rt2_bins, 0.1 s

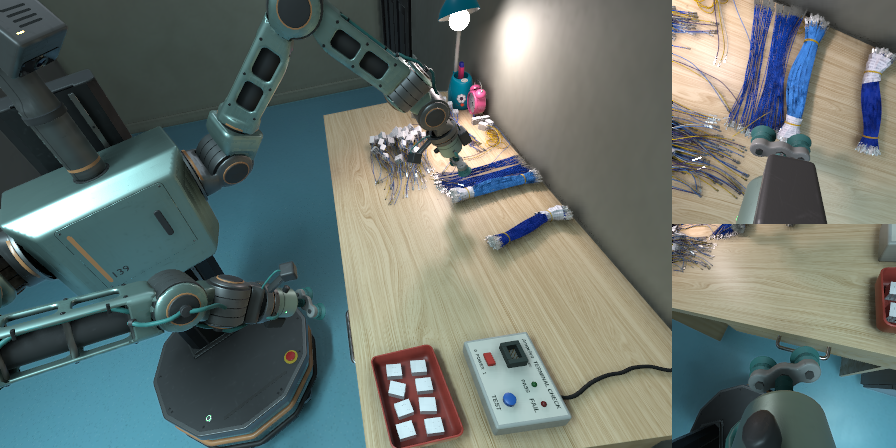R 428 219 64, 3 70 -72, 100 -5 -1, 40. L 366 713 92, 18 39 -90, 90 -43 0, 40. Camera 829 102 637, -65 33 -68, 58 80 -16

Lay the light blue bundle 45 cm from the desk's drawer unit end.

0 128 128 128 128 128 128 0 134 130 118 128 128 128 0
